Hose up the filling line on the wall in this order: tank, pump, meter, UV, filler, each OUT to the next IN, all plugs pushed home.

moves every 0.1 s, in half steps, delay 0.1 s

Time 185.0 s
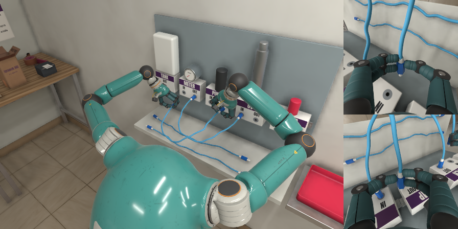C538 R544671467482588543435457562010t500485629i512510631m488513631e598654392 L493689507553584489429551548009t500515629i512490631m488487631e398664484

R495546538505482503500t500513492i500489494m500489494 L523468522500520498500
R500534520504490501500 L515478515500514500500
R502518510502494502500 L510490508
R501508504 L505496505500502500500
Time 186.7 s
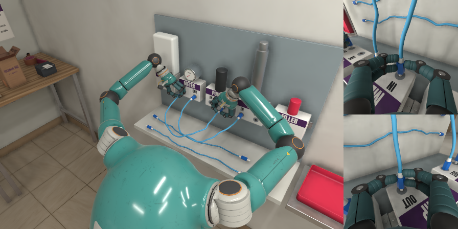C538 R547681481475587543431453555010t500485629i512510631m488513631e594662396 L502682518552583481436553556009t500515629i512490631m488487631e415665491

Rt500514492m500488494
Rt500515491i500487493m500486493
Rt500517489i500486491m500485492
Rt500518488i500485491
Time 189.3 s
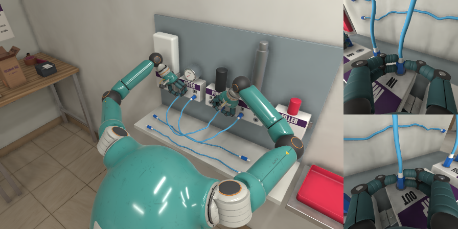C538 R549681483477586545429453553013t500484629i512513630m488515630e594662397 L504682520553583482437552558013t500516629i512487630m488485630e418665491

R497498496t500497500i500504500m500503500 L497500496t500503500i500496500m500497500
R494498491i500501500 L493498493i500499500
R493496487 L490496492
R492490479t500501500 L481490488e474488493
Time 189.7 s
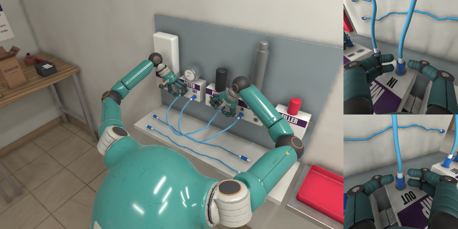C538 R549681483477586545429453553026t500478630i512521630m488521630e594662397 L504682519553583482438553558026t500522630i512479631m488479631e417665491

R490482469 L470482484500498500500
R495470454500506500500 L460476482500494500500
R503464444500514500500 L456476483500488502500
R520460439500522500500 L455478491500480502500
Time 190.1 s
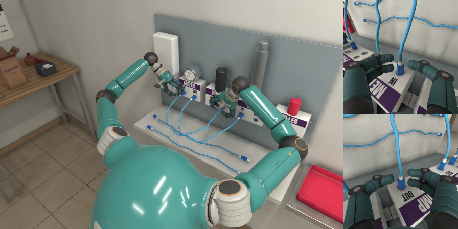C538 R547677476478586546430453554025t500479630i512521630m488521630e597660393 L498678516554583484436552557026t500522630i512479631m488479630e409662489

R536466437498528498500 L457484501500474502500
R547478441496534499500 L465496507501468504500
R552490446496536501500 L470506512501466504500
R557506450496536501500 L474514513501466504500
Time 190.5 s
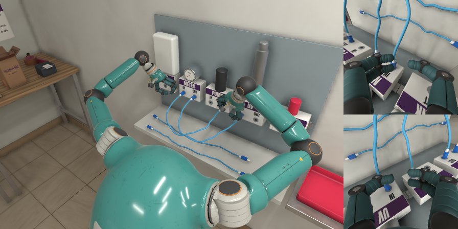C538 R554670462489587549443454568025t500479630i512521630m488521630e603656384 L488675516554584495425551543026t500522630i512479631m488479630e398658484

R557522450494538499500e524494446 L479520515501464506500
R554536454492538500500 L482528514502464508500
R551546459492536500500 L482534512502464508500
R548558464492536500500 L482540512500466510500
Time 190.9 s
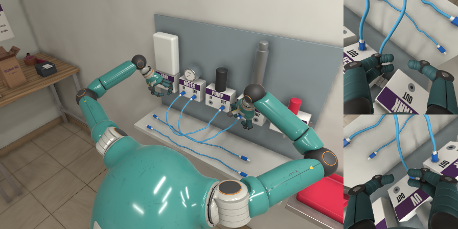C538 R567674451502588547464457583025t500479630i512521630m488521630e608655372 L483679519550586510415547522026t500522630i512479631m488479630e392654480

R542566467492536500500 L482542512500466510500
R537574472492536500500 L484546513500466510500
R532576477489536498500 L482548514498466513500
R527578482487536498500 L482550514497466513500
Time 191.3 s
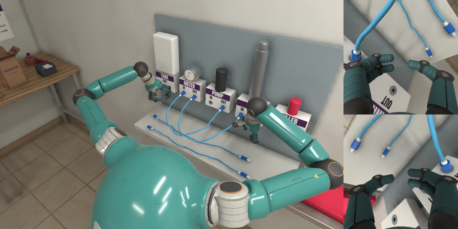C538 R577688444514591539489462592025t500479630i512521630m488521630e611660365 L479689522539589522409541499026t500522630i512479631m488479630e390653479

R520576488488534500500 L482550514497466513500
R513572493488534502500 L482550514497468515500
R506568499486534503500 L481550516497468515500
R497562507486534503500e486518540 L481550518495466515500
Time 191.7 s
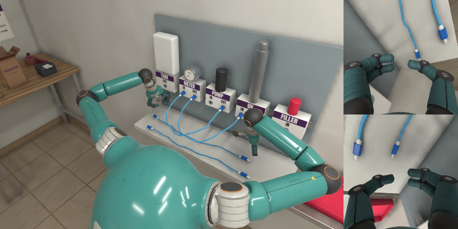C538 R582705441522594526514471595025t500479630i512521630m488521630e610667366 L475700526524593527408531474026t500522630i512479631m488479630e393657481

R490552510484534503500e485500544 L479548519493468516500
R481540516484534503500e480492553 L479548519493468516500
R473530520487534505500e477486556 L479548519491470514500
R467520519487530505500e476480554 L481546516490472512500
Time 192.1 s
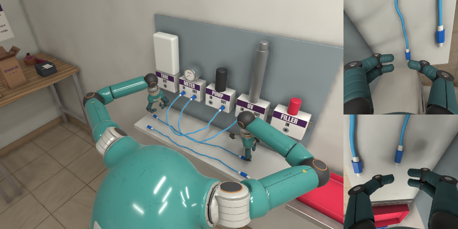C538 R580716443525597508539482590025t500479630i512521630m488521630e606669376 L470710530506596527415519451026t500522630i512479631m488479630e398663484

R469508519489524504500e477478548 L485536515492476512500
R477504515493516504500e482488532 L490526510496484509500
R486502509496510503500 L495514505497492505500
R491500504498506502500 L498506502498496502500
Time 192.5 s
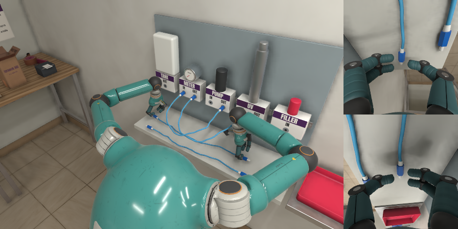C538 R573719446522598496556491582025t500479630i512521630m488521630e601665386 L466719533493598521424508436026t500522630i512479631m488479630e404667487

L498506500
hold
hold
hold
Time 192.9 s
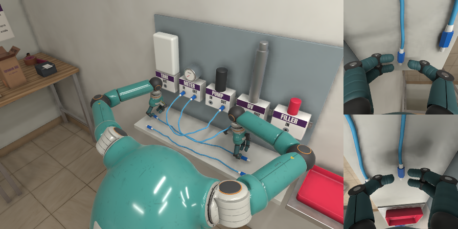C538 R572719447521598494559492581025t500479630i512521630m488521630e600665388 L466720533492598520425507434026t500522630i512479631m488479630e404668487

R500514500 L500512502
R502528500502502500500 L502526502500502500500
R502536502 L502536502
R502536502502502498500 L500536502500502498500
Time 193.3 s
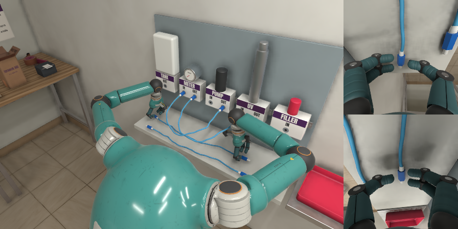C538 R572723447521598495559492580025t500479630i512521630m488521630e601667387 L466724533492598520424507435026t500522630i512479631m488479630e404669487

R502530500502502498500 L500530502
R502520498 L498520502500500500500
R502510500 L500510502
hold
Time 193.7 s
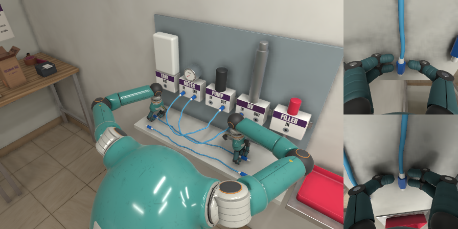C538 R573728447522598495560491580025t500479629i512521630m488521630e600670387 L466729534493598520424507435026t500522630i512479631m488479630e404672486

Rt500499501 Lt500499500
Rt500503501i500496500m500496500 Lt500495500i500504500m500504500
Ri500495500m500495500 Li500505500m500505500
Rt500503501m500495500 L500502500t500496500m500505500
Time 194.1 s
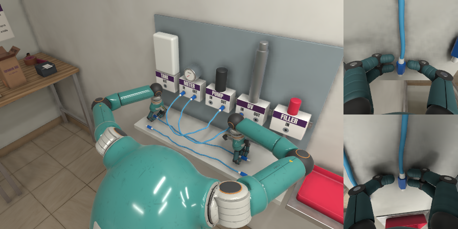C538 R573728447521598495560491580022t500480629i512519630m488519630e600670387 L466729534493598520424507435021t500519629i512481630m488481630e405672486

Rt500502501i500495500m500495500 Lt500497500i500504500m500505500
Rt500502501i500496501m500495500 Li500504501m500505500
Rt500502501i500496501m500495500 Lt500502500i500504501m500499500
Rt500498501i500496501m500501500 Li500504501m500499500
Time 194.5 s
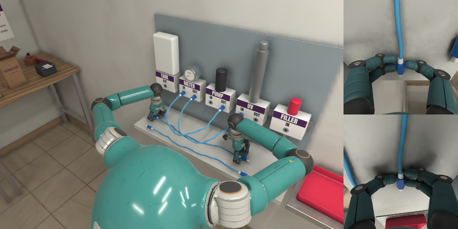C538 R573728447521598495560491580014t500483629i512514630m488514631e600670387 L466729534493598520424507435014t500517629i512486630m488485631e404672486

R500506500i500495500 Li500505500
Ri500495500
Rt500506497i500497498m500494497 Lt500496499i500501500m500503499
R500506498t500513494i500493496m500488495 Lt500489495i500505497m500508496
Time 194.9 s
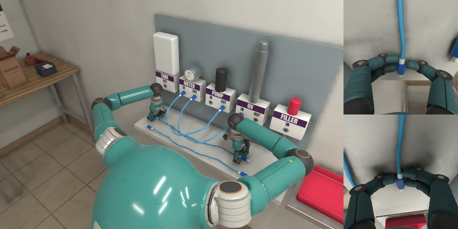C538 R573728447522598496560490579014t500482629i512510630m488515631e600670387 L466729534493598520424507435015t500519629i512490630m488484631e404672486

Rt500517490i500488493m500484492 Lt500483491i500510494m500513493
Rt500516491 Lt500483490i500513493m500514493
Lt500484490m500514493
hold
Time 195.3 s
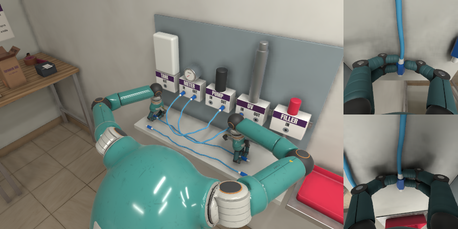C538 R573729447522598496560490579009t500485628i512510629m488513630e600671387 L466730534493598520424507435010t500515628i512490630m488487630e404672486

Lt500484490
Li500514492
hold
R500498500 L502496500
R500492498500498500500 L502490498
R505480493502494500500t500514492m500486493 L503476495502504498500t500486492i500511494m500512494
R511466483504490497500t500511494i500491495m500488494 L506462491505508495500t500488493i500510495m500511495
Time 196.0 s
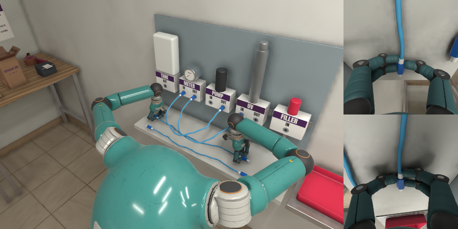C538 R573728447522598496559490580009t500485628i512510630m488513630e601670387 L466729533493598520424507435009t500515629i512490630m488487630e404671486

R516458466505482495500 L510454482509516492500
R514454450505476495500i500490495 L512454471509522492500
R502452440505470495500 L510458457510526490500t500487492i500511494m500512494e460460482
R487450437507466494500t500513493 L506466448510528488500t500485491i500513493m500513493
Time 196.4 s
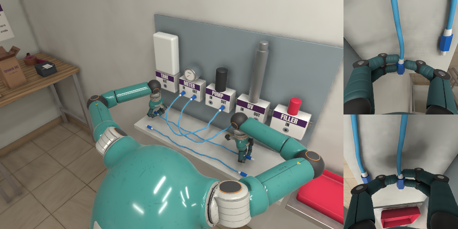C538 R576719440525597502548486586010t500485628i512510630m488513631e605665379 L469719529500597525418514445010t500515629i512490630m488487630e400667485

R468446443507464494500t500514492i500488494m500486493e516460460 L502476442510530488500t500484490i500514492m500514492
R454442454505464495500t500516491i500487493m500485492 L502482442508532488500t500483489m500515492
R445438470505464495500t500517490i500486492m500484491 L502488449506534491500i500514492
R440432486505464497500 L503490456506534491500
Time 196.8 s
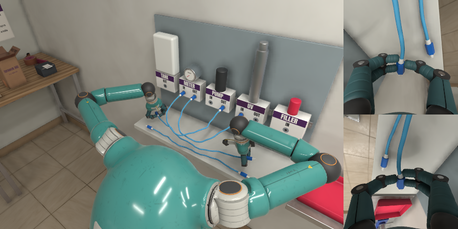C538 R569708428527595515523479595009t500485629i512510630m488513631e609657370 L470713517515594531409526466009t500515629i512490630m488487630e389657479

R435432501504464497500e484446530 L501492467504532489500
R434432516504464497500e479434535 L499490476502532491500
R435432530504464499500e474444540 L499488486500534492500
R441438541502464500500 L499488496501536494500
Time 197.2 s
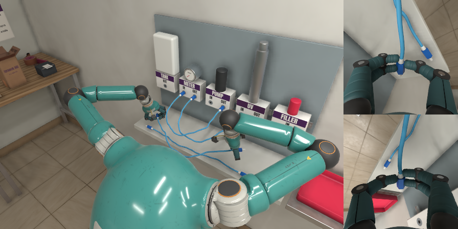C538 R556692428524593526495474596009t500486629i512510630m488513631e606645376 L471711510529591529406533491009t500515629i512490630m488487630e383647472

R444442554502464502500 L500480508501534494500
R448448564504464501500 L499474515499534494500
R453456571502464502500 L499472523497534496500
R457466578502464502500 L498468529498534498500
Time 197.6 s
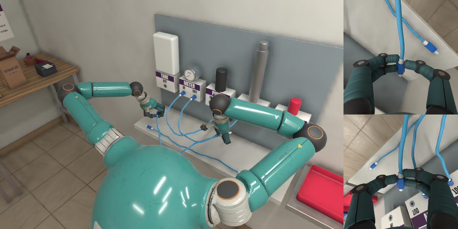C538 R543679439516593534469472591009t500486629i512510630m488513631e599639386 L471707510540589520409538515009t500515629i512490630m488487630e381640467

R462476583500462502500 L499462533498536500500
R467486586498462502500 L500456539498536500500
R472498592498464502500 L501452543498534502500
R477508595498464502500 L501448545499534504500
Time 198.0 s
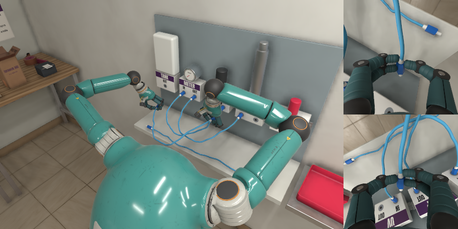C538 R534674457505593536445472579009t500486629i512510630m488513631e591639397 L470698517544589508416538538009t500515629i512490630m488487630e382645471

R484518593496464503500 L502448549499534504500
R491526588496468501500 L504450548497530505500
R497528574498474500500 L506460542497526507500
R502526559498480500500 L509470535499520506500
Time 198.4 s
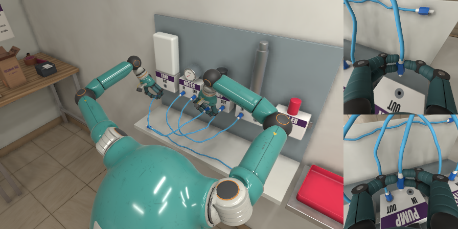C538 R529677477494594532427474563009t500486629i512510630m488513631e582644407 L471687527542591495427537557009t500515629i512490630m488487630e394655481

R503520536498486500500 L507480523501512504500
R504510518 L504490511
R502504508500498500500 L501496506
R501502504
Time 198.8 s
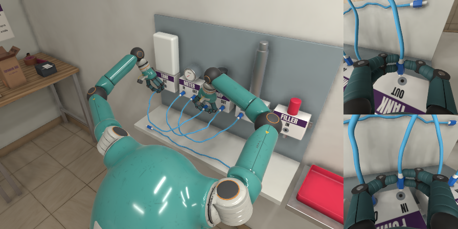C538 R529681486490595530420474555009t500486629i512510630m488513631e577647411 L472682533539592491432535564009t500515629i512490630m488487630e403656486

L500500502500502500500
hold
hold
hold
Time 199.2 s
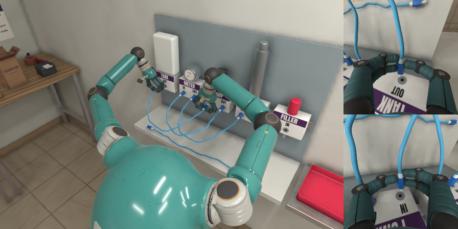C538 R530681487490595530420474555009t500486629i512510630m488513631e577647411 L472682533539592490433535565009t500515629i512490630m488487630e404656487

R505498505 L505502505502496500500
R508498511500502500500 L511504512502494500500
R511500514500504500500 L514506518502494500500
R516500517502504500500 L517504521502494498500
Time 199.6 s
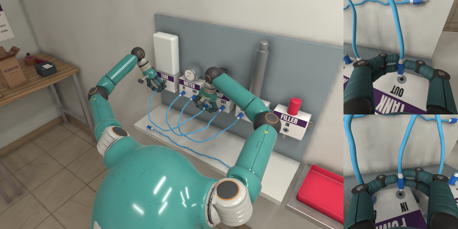C538 R530681488490595530421474555009t500486629i512510630m488513631e576647411 L474682535539592492431535564009t500515629i512490630m488487630e405657487

R516500517 L516504519
R513500516 L513502516500498500500
R509500513 L508500511
R506498509 L508500509
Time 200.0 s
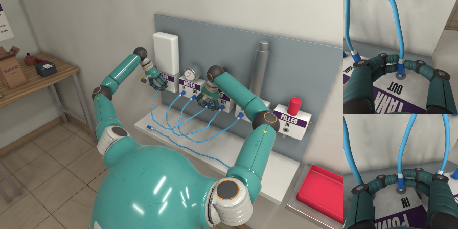C538 R534681492491595531422474556009t500486629i512510630m488513631e575647412 L477683539540591494429535562009t500515629i512490630m488487630e409657489

hold
hold
R507500505500502500500
R507500505
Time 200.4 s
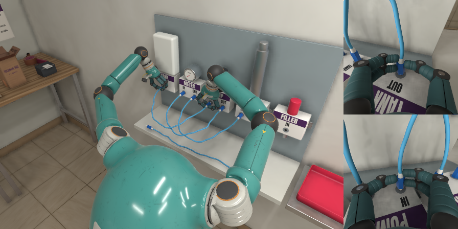C538 R534681492491595530421474556009t500485629i512510630m488513631e575647412 L477683539540592494429535561009t500515629i512490630m488487630e410657489

hold
hold
hold
R510502508502500500500 L506502507502502500500
R513502512504498497500 L508502511504504497500
